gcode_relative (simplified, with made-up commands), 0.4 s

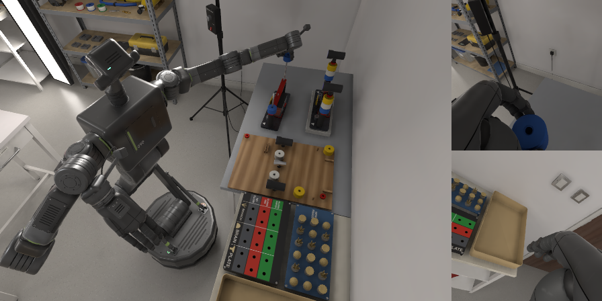R 381 -305 450, 0 0 -100, 100 0 0, 96, tips 15 -12 123, 21 106 124, 4 106 125, -13 107 122, -28 104 102. L 303 840 284, 16 39 -91, 93 -37 0, 39, tips 15 -18 124, 23 -71 125, 6 -72 125, -10 -43 56, -22 -42 51. Base. Camera 743 -402 1126, -36 50 -79, 84 54 -5

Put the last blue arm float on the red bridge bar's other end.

T2 G91 G1 X-2.3 Y0.8 Z-13.9 A-0.7 B1.0 C0.0 S23.9
T2 M100 (thumb) -1.4 -0.2 -0.1
